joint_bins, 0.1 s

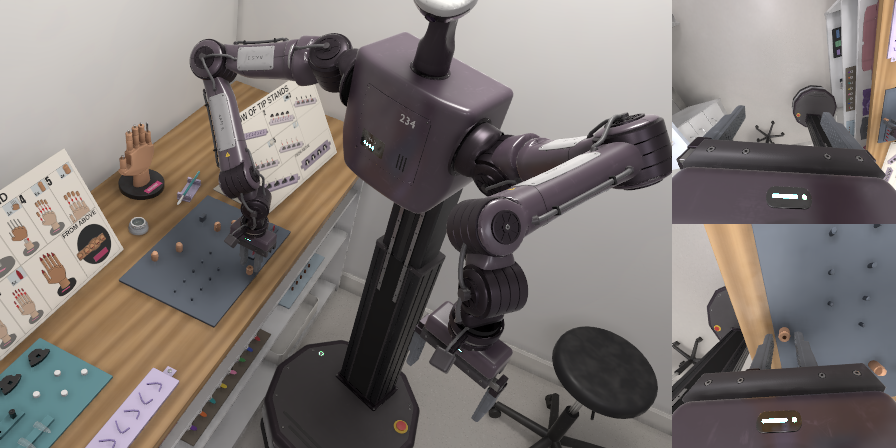R joints 55 64 -111 117 -46 -35 -64, 251 -244 885, 0 0 -100, 28 -96 0, 30. L joints -21 137 18 92 -77 43 114, 472 412 1324, 0 0 -100, 0 -100 0, 110. Torso joints 921. Base. Camera 1032 569 2064, -60 -44 -66, -69 71 15

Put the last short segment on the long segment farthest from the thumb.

130 125 123 125 132 129 128 69 128 128 128 128 128 128 128 255 128 128 128 128
